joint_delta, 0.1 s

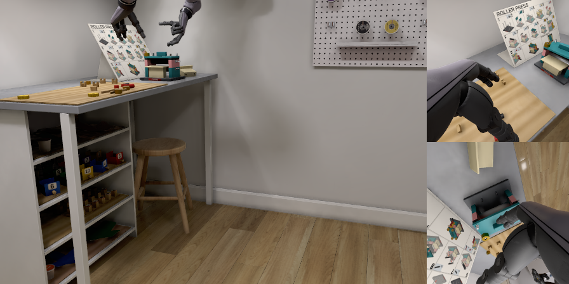R joints -42 36 127 62 -53 164, 272 -254 1021, 74 61 -30, -50 20 -84, 96, tips 15 -12 123, 26 104 125, 5 107 125, -11 40 66, -27 38 59. L joints -55 15 135 38 -46 -7, 160 199 1010, -12 -41 -90, -98 22 3, 96, tips 15 10 124, 26 -104 125, 5 -104 126, -11 -40 66, -27 -38 59. Torso joints 774. Base. Camera -810 1622 998, 39 -89 -24, -92 -40 -1

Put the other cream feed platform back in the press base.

R524506522404364481500t500500500i501502499r500500500l500500499 L499501500499500501500t500501500i500500501m500501500r500500500l500500500 B500500500
